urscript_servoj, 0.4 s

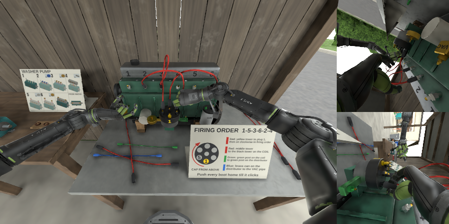R joints 79 39 -79 80 -48 42 67, 602 -50 305, 64 45 -63, -44 88 19, 11, tips 18 32 125, 23 60 126, 8 56 126, -10 43 56, -22 42 51. L joints 54 65 -64 94 -5 43 -39, 550 197 349, 78 -55 31, 44 83 35, 68, tips 15 -5 124, 24 -88 125, 6 -88 125, -10 -40 66, -21 -39 60. Torso joints 398. Base. Head 0 41. Camera 106 1 675, 75 0 -66, 0 -100 0
servoj([1.3733, 0.6736, -1.3724, 1.3942, -0.8448, 0.7320, 1.1747]) # right
rq_move(225) # right
set_thumb([0.018, 0.032, 0.125]) # right
set_index([0.023, 0.060, 0.126]) # right
set_middle([0.008, 0.056, 0.126]) # right
set_ring([-0.010, 0.043, 0.056]) # right
set_little([-0.022, 0.042, 0.051]) # right
servoj([0.9484, 1.1314, -1.1223, 1.6370, -0.0875, 0.7584, -0.6864]) # left
rq_move(75) # left
set_thumb([0.015, -0.005, 0.124]) # left
set_index([0.024, -0.088, 0.125]) # left
set_middle([0.006, -0.088, 0.125]) # left
set_ring([-0.010, -0.040, 0.066]) # left
set_little([-0.021, -0.039, 0.060]) # left
set_torso([0.398])
set_base([0.000, 0.000, 0.0000])
set_head([-0.0002, 0.7204])

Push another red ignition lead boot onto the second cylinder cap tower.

servoj([1.3359, 0.6606, -1.3719, 1.3694, -0.8414, 0.7331, 1.1364]) # right
rq_move(255) # right
set_thumb([0.020, 0.071, 0.106]) # right
set_index([0.020, 0.040, 0.117]) # right
set_middle([0.005, 0.037, 0.115]) # right
set_ring([-0.010, 0.043, 0.055]) # right
servoj([0.9521, 1.1258, -1.1246, 1.6287, -0.0902, 0.7610, -0.6829]) # left
rq_move(74) # left
set_thumb([0.014, -0.004, 0.124]) # left
set_middle([0.006, -0.089, 0.125]) # left
set_base([0.000, 0.000, 0.0006])
